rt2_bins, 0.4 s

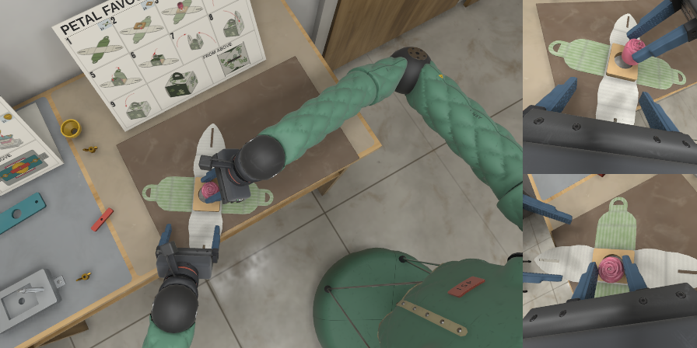R 669 227 864, 28 55 -79, 89 -45 0, 40. L 620 317 851, 57 -51 -64, -67 -74 0, 102. Camera 451 258 1781, 18 -16 -97, -65 -76 0

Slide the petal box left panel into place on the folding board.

0 131 134 116 128 128 128 184 129 108 110 128 128 128 19
